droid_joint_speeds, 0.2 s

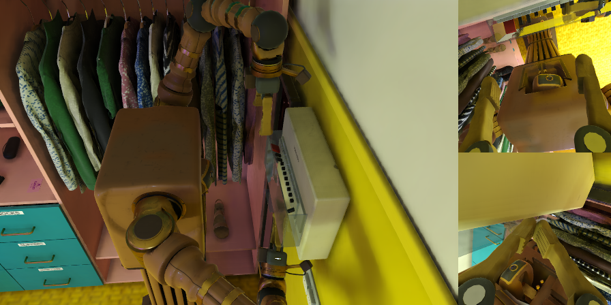R joints 100 48 27 123 65 -83 -89, 345 -119 1300, 18 81 56, 0 57 -82, 0. L joints 160 8 70 83 -23 -97 66, 300 -7 1561, 0 0 -100, 0 -100 0, 100. Torso joints 643. Camera 178 -645 2039, 5 73 -68, 100 -7 0

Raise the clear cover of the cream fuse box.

[0.08, 0.05, 0.00, 0.11, -0.02, 0.03, -0.05, 1.00, 0.00, 0.00, 0.00, 0.00, 0.00, 0.00, 0.00, 0.00, 0.000]
